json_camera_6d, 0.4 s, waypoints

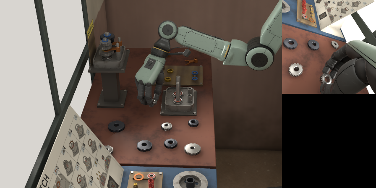R 43 20 1761, 4 83 55, -64 44 -62, 21, tips 19 35 149, 31 76 150, 8 75 150, -14 52 67. Base. Camera 1079, -5 -83 -55
{"arm": {"position": [0.043, 0.020, 1.761], "rotation": [0.763, 0.328, -0.557, -0.645, 0.444, -0.623], "gripper": 0.021, "thumb": [0.019, 0.035, 0.149], "index": [0.031, 0.076, 0.150], "middle": [0.008, 0.075, 0.150], "ring": [-0.014, 0.052, 0.067]}, "base": [0.000, 0.000, 0.000]}

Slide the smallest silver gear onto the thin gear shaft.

{"arm": {"position": [0.099, -0.047, 1.772], "rotation": [0.718, 0.354, -0.599, -0.694, 0.429, -0.579], "gripper": 0.007, "thumb": [0.020, 0.050, 0.145], "index": [0.030, 0.069, 0.148], "middle": [0.008, 0.068, 0.147], "ring": [-0.014, 0.052, 0.067]}, "base": [0.000, 0.000, 0.000]}
